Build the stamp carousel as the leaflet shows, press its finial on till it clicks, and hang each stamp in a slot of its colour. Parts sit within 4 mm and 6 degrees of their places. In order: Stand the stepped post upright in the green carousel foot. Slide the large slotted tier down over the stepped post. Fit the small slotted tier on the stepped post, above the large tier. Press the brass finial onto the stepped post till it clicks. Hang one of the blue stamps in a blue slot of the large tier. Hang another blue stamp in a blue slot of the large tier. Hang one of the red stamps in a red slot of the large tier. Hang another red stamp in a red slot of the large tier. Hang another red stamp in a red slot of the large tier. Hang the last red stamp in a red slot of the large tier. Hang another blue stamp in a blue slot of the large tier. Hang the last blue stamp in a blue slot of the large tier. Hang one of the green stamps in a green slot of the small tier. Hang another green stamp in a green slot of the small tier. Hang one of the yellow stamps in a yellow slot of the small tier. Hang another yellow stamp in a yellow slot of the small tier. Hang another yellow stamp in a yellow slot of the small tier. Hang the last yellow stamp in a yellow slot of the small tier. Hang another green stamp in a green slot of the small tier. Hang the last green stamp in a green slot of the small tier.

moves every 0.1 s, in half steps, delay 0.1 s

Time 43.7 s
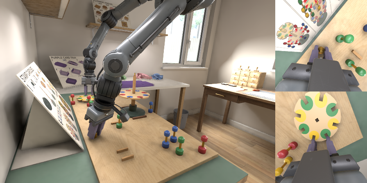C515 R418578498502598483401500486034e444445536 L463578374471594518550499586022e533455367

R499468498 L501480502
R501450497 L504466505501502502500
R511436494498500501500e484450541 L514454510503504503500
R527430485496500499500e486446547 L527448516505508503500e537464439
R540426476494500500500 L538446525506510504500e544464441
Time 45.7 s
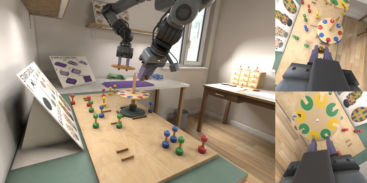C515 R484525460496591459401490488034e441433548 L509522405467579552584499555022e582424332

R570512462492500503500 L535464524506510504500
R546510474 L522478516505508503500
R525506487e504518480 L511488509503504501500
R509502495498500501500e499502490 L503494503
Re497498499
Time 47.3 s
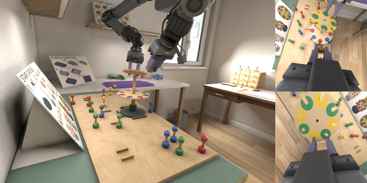C515 R495531455495590456402488487034e444443540 L515517409468577556587499550022e587421332

R501508504
R501506502
R500504500
R499502498
R499502496
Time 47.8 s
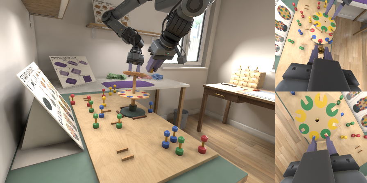C515 R495533455495590456402488487034e444444540 L515517409468577556587499550022e587421332

hold
R500500494
R500500494
R501500496508500497500
R500496500515500495500
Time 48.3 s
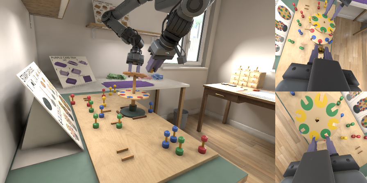C515 R495533454496591458401490486034e444444538 L515517409468577556587499550022e587421332

R501492502523500492500e485496444
R500490506529500492500e485496423
R498490507530500494500
R499492509528500495500
R499494504518500496500
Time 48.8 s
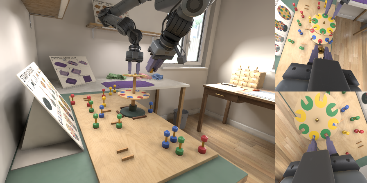C515 R495531455502598480401499485034e442444522 L515517409468577556587499550022e587421332

R498498501
R501500502
hold
R500500500500500500510
R500500500500500500504
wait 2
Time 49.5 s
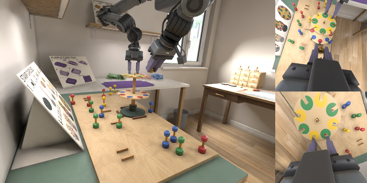C515 R495530455503598482401500485034e442444520 L515517409468577556587499550022e587421332

hold
hold
hold
R499500504 L497500505
R497498511 L494502513501500502500
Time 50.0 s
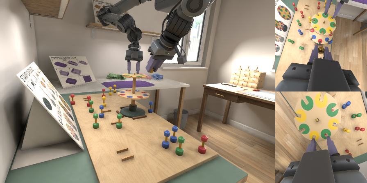C515 R495530455503598482401500485038e442444520 L515517409468577556587499550022e586421332

R496494525 L487502523
R492490539500498500500 L481502532503500501500
R481496551495494497500 L475504544503500501500
R472506554487488494500 L470504554503500501500
R460520558480482492500 L467504559503500503500
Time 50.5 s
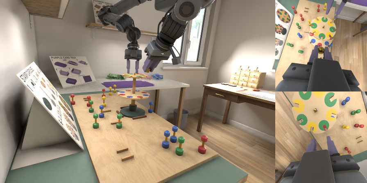C515 R492529465505598480402501481038e441439538 L510518418467575557587500550022e578427333

R453530554476478491500 L466504558
R449536555474474492500e530454610 L468506557503500501500e446530516
R446536554472474492500e528458585 L469506552503500503500e449528517
R448534551474476492500e525468563 L471504546
R455532549477478493500e520480542 L478502537
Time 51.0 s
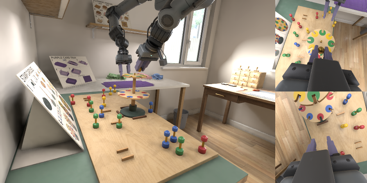C515 R479538480519590462408502460038e449429566 L501519433466573559587501550022e564436338

R466522537482484496500e512488523 L485500524503500501500
R478514524489490497500 L492500515
R491508509
hold
R500500500499500498500
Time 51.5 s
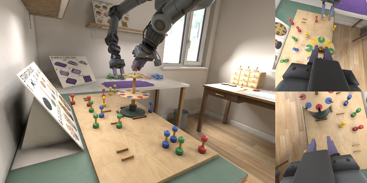C515 R473543487526585454413500450038e451427569 L498519438465572560587500550022e561438339

L500500500
hold
L500502500
L500504500
L500508500497500499500
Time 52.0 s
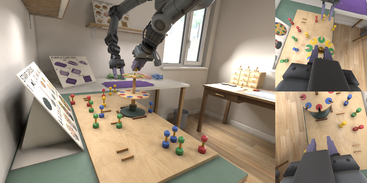C515 R473543487527585454413501450038e451427569 L498520438465572560587500550022e561438339

L500510500
L500510500
L500508500
L500508500
L500506500
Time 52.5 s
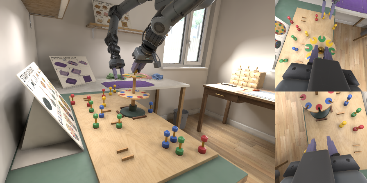C515 R473543487527585454413501450038e450427569 L498522438466573559587500550022e560439340

hold
L499502503
hold
L497502503
L497502503
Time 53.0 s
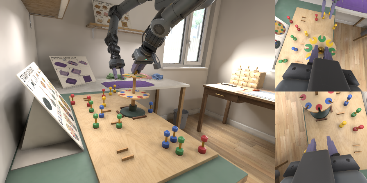C515 R473543487527585454413501450038e450427569 L498523439466573559587500550022e560440341

L499502504489500493500
L501502504477500487500
L499502503471500482500
R500500500 L498502501468500481500
L498502501466500482500
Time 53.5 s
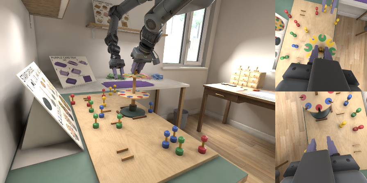C515 R473543487527585454413501450038e450427569 L498524440474585546587500550022e546439345

L499504498466500482500
L499504498479500488500
L499504498e472492516
L501504497497500499500e489496506
hold
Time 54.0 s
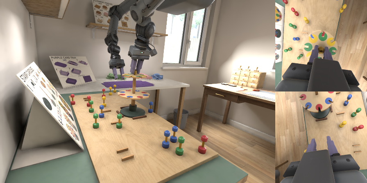C515 R473543487527585454413501450038e451427569 L497525439483594528587500550022e533438351

hold
hold
hold
L500502500
L500506500
L500508500
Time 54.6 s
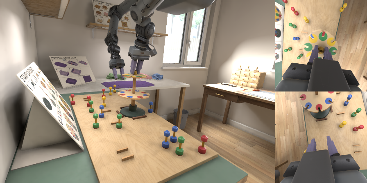C515 R473543487527585454413501450038e451427569 L497526439483594528587501550022e533438351

L502510499
L502514499
L502516499
hold
hold
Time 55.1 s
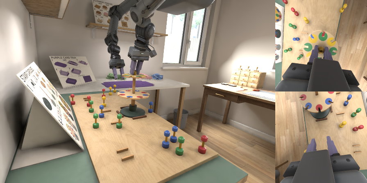C515 R472543487527585454413500450038e450427569 L497526439483594529587501550022e534439351

L506510498
L506504498
L504500499
L500496500
L500492500
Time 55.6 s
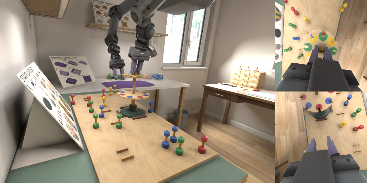C515 R473543487527585454413501450038e451427569 L497526439483594528587501550022e534439351

L500492500
L500494500
hold
hold
hold
L500502500
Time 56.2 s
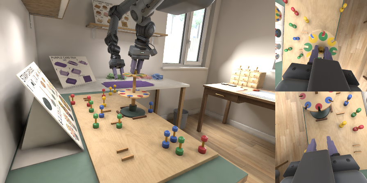C515 R473542487527585454413501450038e450427569 L497525439483594528587501550022e533438351

L500506500
L500506500
L500504500
hold
hold
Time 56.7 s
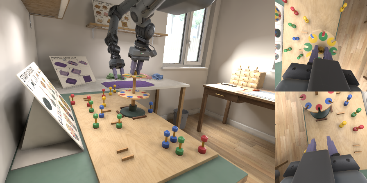C515 R473543487527585454413501450038e451427569 L497526439483594528587501550022e533439351

R500500500500500500495 L500500500500500500512
hold
hold
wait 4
R500502494 L501494497
R497504486500504500500 L504484494
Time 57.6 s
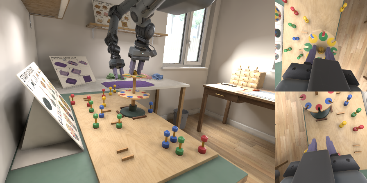C515 R473543487527585454413501450033e450427569 L497526439483594528587501550034e534439351

R495504472500506500500 L508472487
R491506461500508500500 L514468478500502500500
R489510447500512500500 L521482461503506501500
R488512439501516502500 L531504448504510501500e559478457
R489512434501516502500 L540524436506514500500e578482455
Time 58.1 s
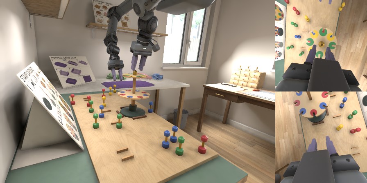C515 R470545477523585452410501457033e448433562 L501520433483594530588501547034e542433344

R486512433500516500500 L544536429507516502500e591486457
R486514433500516500500 L546542423507516502500e591484463
R488512432500516500500 L546544423507516502500
R484512434500516500500 L544544424507518502500
R485514435501516502500 L547544425507518502500
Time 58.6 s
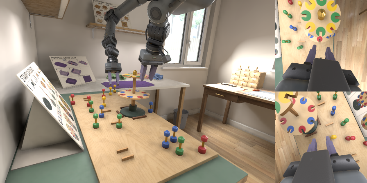C515 R467548458515585449404500472033e446441549 L513531412488592538594499533034e565429335

R486512433501516502500 L546542423507516502500
R489512434500516500500e497524446 L546542423507516502500
R486512433500516500500 L546542423507518502500
R484512434500516500500 L547542425507518502500e520488496
R487512435500516500500 L546542423507516502500e512494498
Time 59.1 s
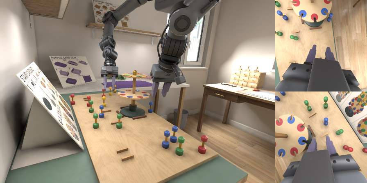C515 R463552439507585448401500487033e446448534 L526543392493589546599499517034e576426333

R487510437501514502500 L542542425507516502500
R489510447501512502500 L544540429506516500500
R491508459500510500500 L541536434506514500500
R493506473500508500500 L528528453504510501500
R496504482 L516518472503506501500
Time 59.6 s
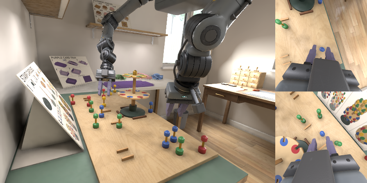C515 R460554425501585447400500498033e448453524 L538553372499585552600500502034e577428333

R497502492500502500500 L506508487500504500500
hold
L500500500
hold
hold
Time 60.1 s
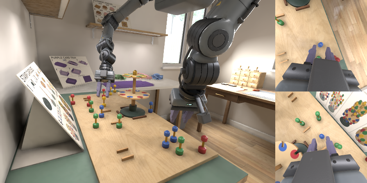C515 R459555423500585448400500500033e449454523 L539555370500585553600500500034e576429334

R501508496 L500508506
R501516489 L499516511
R501526483498500501500 L502526518
R499534477 L501536523
R499538479 L499538523
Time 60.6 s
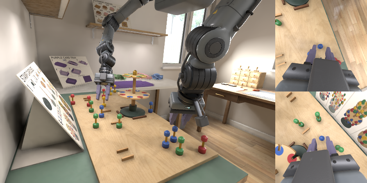C515 R459561420500585447400500500033e451457518 L540561373500585553600500500034e574433335

R499532479 L500532519501500502500
R499522484 L501524515
R501516491 L499516511
R499508498
R502502499 L500502500
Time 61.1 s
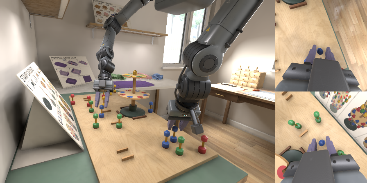C515 R459566416500585447400500500033e455460513 L540566377500585553600500500034e572438338

R501500497
hold
R500500500500500500467 L500500500500500500466
hold
hold
hold
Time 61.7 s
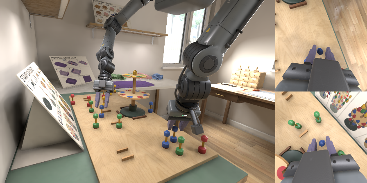C515 R459566416500585447400500500027e455460512 L540566377500585553600501500034e572438338

hold
hold
R500498500 L498498501
R500490500e492490501 L498494501
R499478503 L500488500
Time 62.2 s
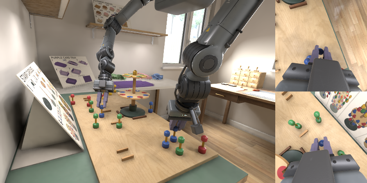C515 R460566416500585447400500500019e454459512 L539566377500585553600501500019e572437337

R504466518500502500500 L497480503
R510462537500504500500 L494472506
R515468565500504500500 L482470516500502500500e492480490
R520478586500506500500 L470470525500506500500e479486494
R525484601500508500500 L457476535502508499500
